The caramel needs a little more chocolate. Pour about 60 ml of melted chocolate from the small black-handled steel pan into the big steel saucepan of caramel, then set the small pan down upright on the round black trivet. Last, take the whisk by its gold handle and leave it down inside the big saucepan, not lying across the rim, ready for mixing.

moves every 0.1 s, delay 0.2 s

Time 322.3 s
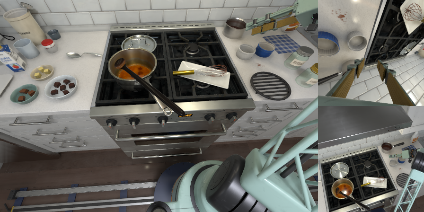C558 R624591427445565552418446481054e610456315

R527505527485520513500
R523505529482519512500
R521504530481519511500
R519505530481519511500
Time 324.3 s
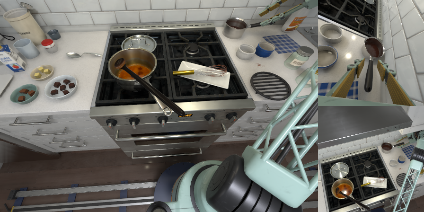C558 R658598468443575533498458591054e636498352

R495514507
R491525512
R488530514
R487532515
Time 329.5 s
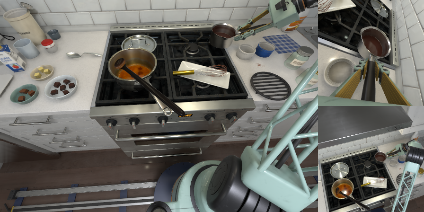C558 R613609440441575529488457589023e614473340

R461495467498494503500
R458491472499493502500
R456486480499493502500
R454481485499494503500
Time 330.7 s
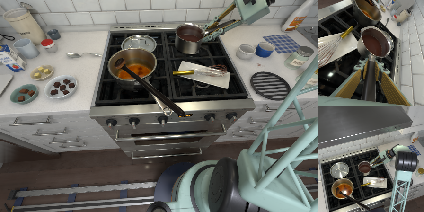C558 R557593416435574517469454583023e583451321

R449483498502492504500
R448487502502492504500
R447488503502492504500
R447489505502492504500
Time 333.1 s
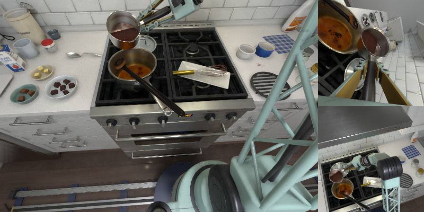C558 R483578411420555522459422547023e553444313

R503499498511501509500
R502499498510500508500
R501498498508499506500
R501497499505499505500
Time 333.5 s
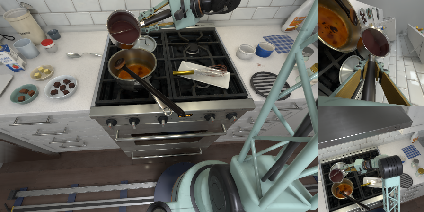C558 R484578411415542533469411534023e555445315

R502497499503499504500
R501498499502500503500
R501498498503500503500
R500498498503500503500
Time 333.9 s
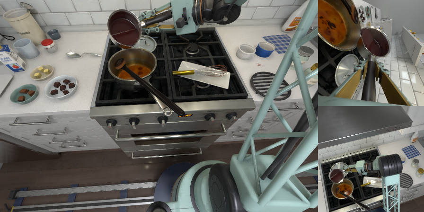C558 R485578410413535536473407526023e556447318

R501498498503500503500
R501497498502499503500
R501497498502499504500
R501498499503499504500
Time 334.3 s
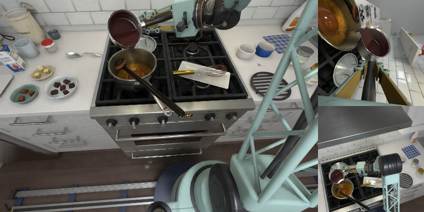C558 R485577410413531538476405521023e556448320

R500498499503500504500
R501498498503500503500
R501498498502500503500
R501498499502499502500
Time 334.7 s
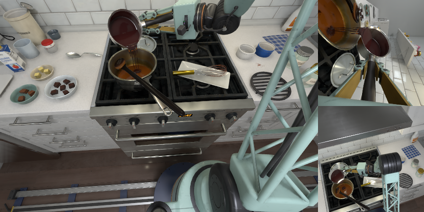C558 R485577409412526539479404516023e557449323

R500498500501499502500
hold
R500499500
hold
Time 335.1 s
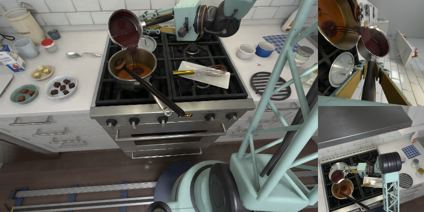C558 R485576409411523539480403513022e558450324

hold
hold
hold
hold
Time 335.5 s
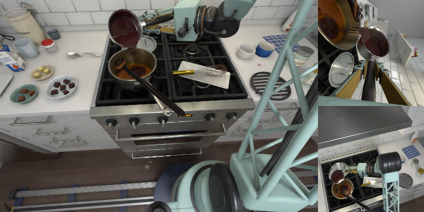C558 R485576409411523539480403513022e558450325

hold
hold
hold
hold
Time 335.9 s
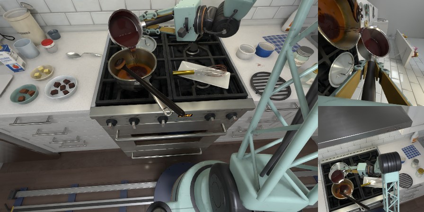C558 R485576409411523539480403513022e558450325

hold
hold
hold
hold
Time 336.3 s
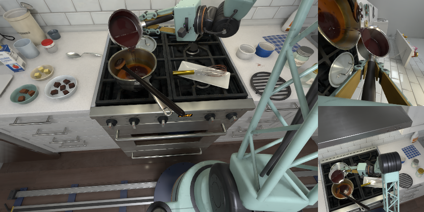C558 R485576409411523539480403513022e558450325

hold
hold
R500499500498500500500
R500500501495500499500
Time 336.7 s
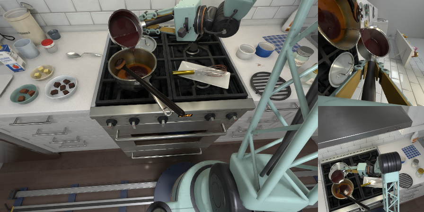C558 R485576409411523539480403513022e558450325

R499500501490500497500
R499501503486501494500
R498502503484501492500
R498502504483501492500
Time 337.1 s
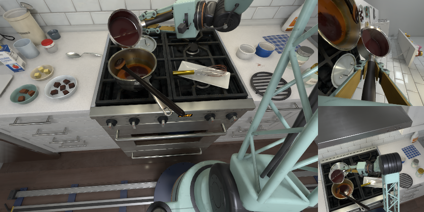C558 R485577409412530536476405522022e557449322

R498501504483501492500
R499501504484502493500
R499500502488502495500
R499500502491502497500
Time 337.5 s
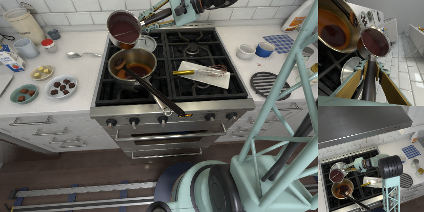C558 R484578411417549526464417543022e554445315

hold
hold
hold
R504500498497500500500
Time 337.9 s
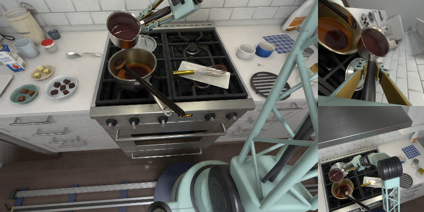C558 R484579412420557522460424552022e553444312

R508501496494499498500
R514502494491500497500
R520504491488500495500
R525506489485501493500
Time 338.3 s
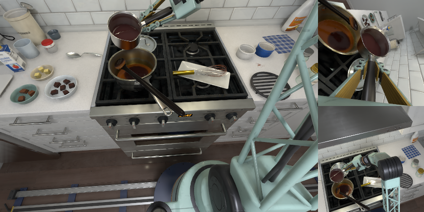C558 R486579411422559519458428555022e553444312

R529506488483501492500
R531506487483502493500
R535505486485505494500
R540504485489508496500
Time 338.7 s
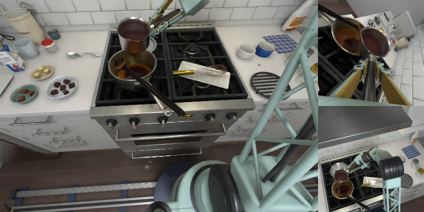C558 R496582406429570506452445568022e555444312

R545502483493511498500
R549500482496514499500
R551499481498516499500
R552499480498516499500
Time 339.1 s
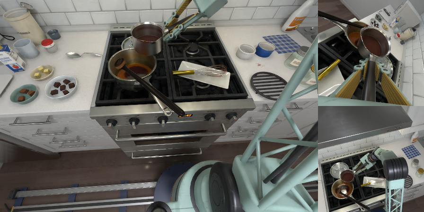C558 R513584400433574506460457581022e559443308

R553499480498515499500
R552499481498515499500
R552499482498515499500
R552501481498514499500
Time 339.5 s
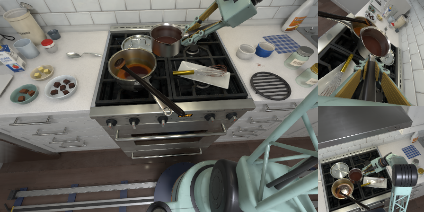C558 R535584392436574522480457588022e565438294

R552503480498513499500
R551504479498512500500
R551504479498512500500
R551505479498512499500
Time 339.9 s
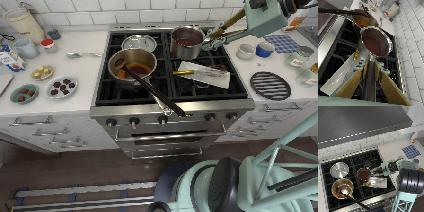C558 R556585384442574534499457590022e569436283

R550506480498512499500
R550506480498512499500
R552506480498511500500
R552506479498511500500
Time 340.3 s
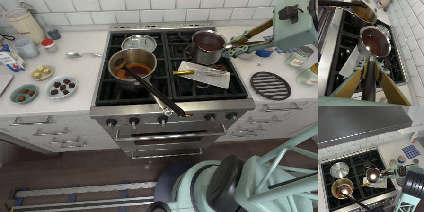C558 R577587375449574543515458589022e573435277

R551507479498512499500
R550508480498512499500
R550508480499513499500
R552510481499513500500
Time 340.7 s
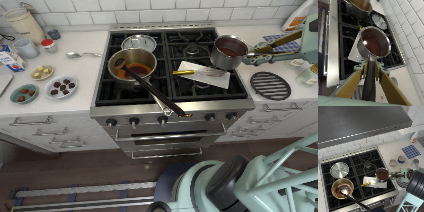C558 R598590367456574551529458586022e579436274

R551510481499512500500
R551512482498512499500
R550512482498513499500
R550511482499513499500
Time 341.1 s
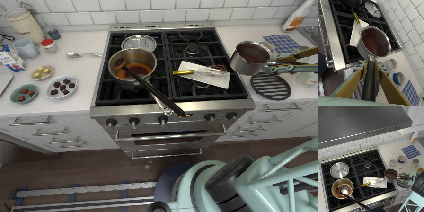C558 R619594359466574557544459580022e587437272

R550511481499513500500
R548513482499511500500
R543516484500510500500
R535522487500507500500
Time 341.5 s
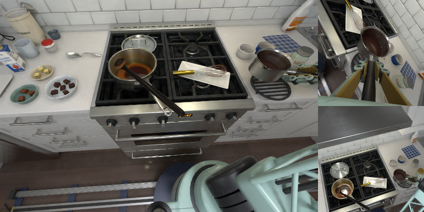C558 R640599351476575562557459571022e596439270

R527525489500504500500
R519525493499502499500
R512522495
R506517497500501500500
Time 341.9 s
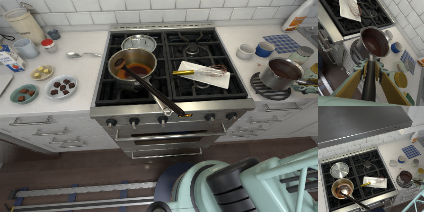C558 R653609346481575563562459567022e610443271

R502511498
R500506499
R500503500
R500503500
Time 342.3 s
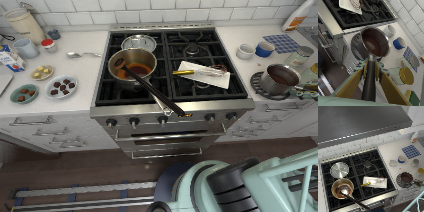C558 R656615346483575563563459566022e618447273

hold
hold
hold
R500502500501500499528
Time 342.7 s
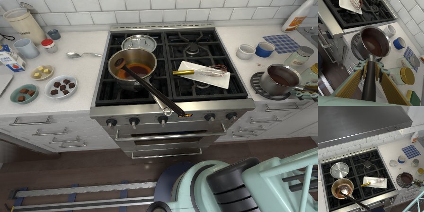C558 R656616346482575563563459566020e619447273

hold
hold
hold
hold
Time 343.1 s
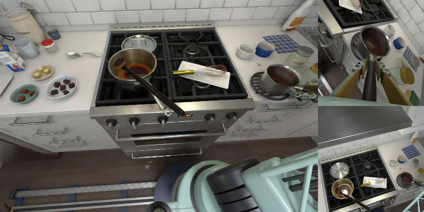C558 R656616346483575564563458566036e619447273

hold
hold
hold
R499496498500500500504
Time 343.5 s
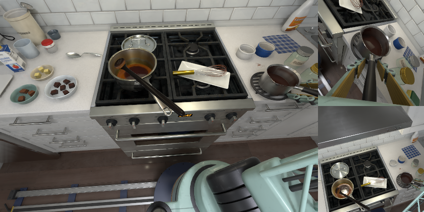C558 R656616345483575564563458566052e620448273

R500490494
R500481488
R499474484
R494467485500498500500
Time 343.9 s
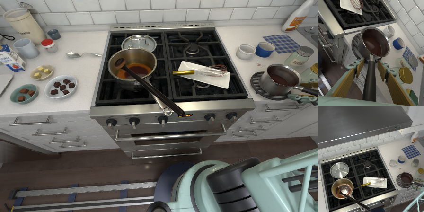C558 R656613344483575564563458566057e618446272

R487465491500497500500
R476465502501494501500
R465465512502492501500
R458466520502491501500
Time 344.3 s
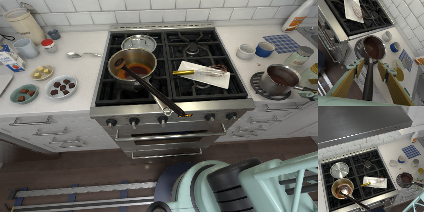C558 R652600339482575564561458567057e604441265

R453466524503490501500
R452467525504490502500
R452469524503490502500
R449475522501489502500
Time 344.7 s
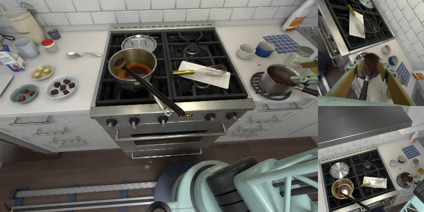C558 R634586347475574563552456573056e586436263

R447484520500489501500
R448495516498490500500
R449502512496491500500
R452506511495491500500
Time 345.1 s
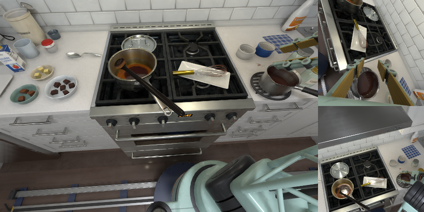C558 R613577355467575557542457580057e570433260

R454508510494492499500
R455508508494492499500
R455509508494492499500
R457509508494493499500
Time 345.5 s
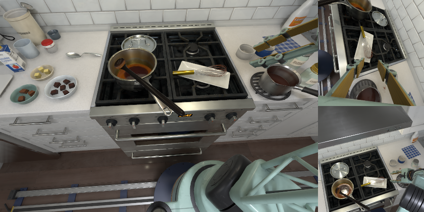C558 R594580360464581546531464588057e563432258

R457509508495493499500
R457510508495492499500
R456513509495491500500
R456514510495491500500
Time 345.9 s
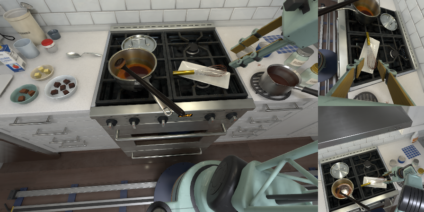C558 R576583363463586534521472594057e560432259

R455515509496491500500
R454516510496491500500
R454517510496491500500
R454517510496491500500
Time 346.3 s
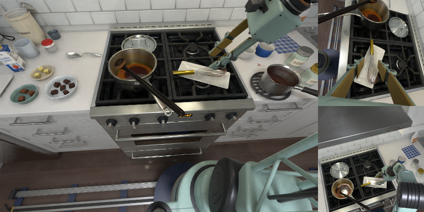C558 R558589367463590522508479597057e560433265

R462514508497492500500
R474510505498494501500
R486505502
R493502502500499503500
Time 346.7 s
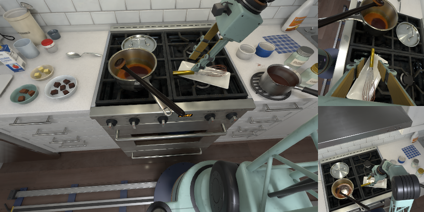C558 R541596370464593512496486599057e559434276

R497501501
hold
R499500500
hold
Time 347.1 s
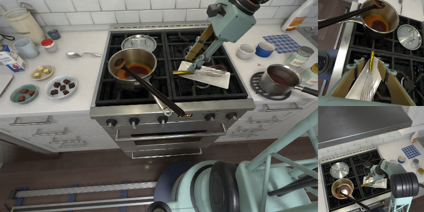C558 R538597371462592510495486599057e558435280

R500500500500500500489
R498504501
R495511502
R490521504
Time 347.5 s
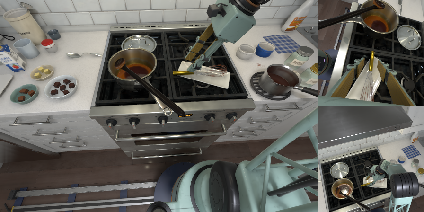C558 R538597371462592511495486599050e558435280

R487528505
R487528505
R490523504
R493515502
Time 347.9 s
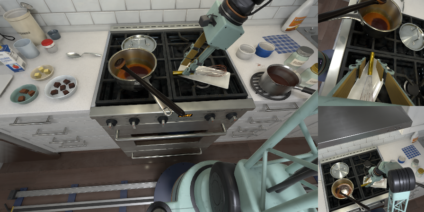C558 R534606373462592510495487599046e558436288

R495511501
R498506500
hold
hold
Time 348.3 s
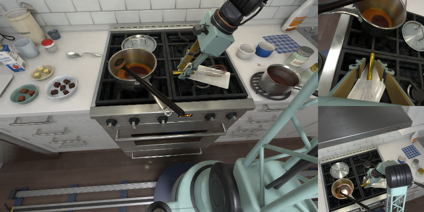C558 R531612374462592510495487599045e558439296

R500499500500500500460
R500500500500500500460
R500500500500500500460
R500500500500500500460
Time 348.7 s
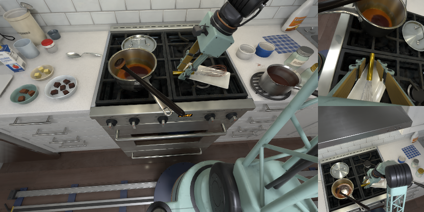C558 R531613374462592511495486599045e558439296

hold
hold
hold
hold
